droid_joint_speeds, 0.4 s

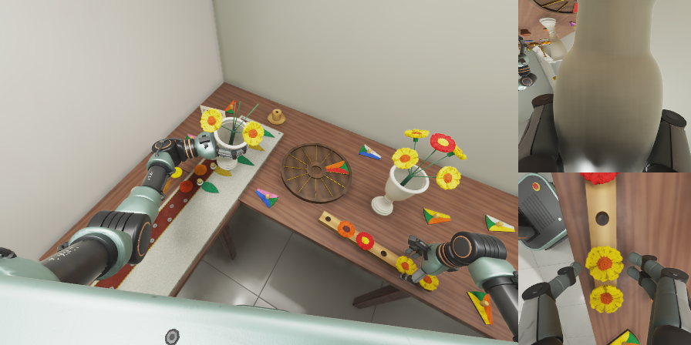R joints -16 39 93 46 -72 30, 348 -421 46, 7 12 -99, 87 -49 0, 66, tips 0 -42 146, 12 41 147, -12 41 147. L joints 28 10 45 -76 76 -31, 627 115 239, 38 -92 1, 90 37 23, 42, tips 0 34 143, 12 -22 143, -12 -29 144. Torso joints 854. Base. Camera 124 7 823, 54 6 -84, 12 -99 0

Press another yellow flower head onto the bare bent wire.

[0.03, -0.04, -0.06, -0.03, 0.01, -0.04, 0.48, 0.000, 0.000, 0.000, 0.000, 0.000, 0.000, 0.000, 0.000, 0.000, 0.00, 0.00, 0.00, 0.00, 0.00, 0.00, 0.78, 0.000, 0.000, 0.000, 0.000, 0.000, 0.000, 0.000, 0.000, 0.000, 0.000, 0.000, 0.000, 0.000]
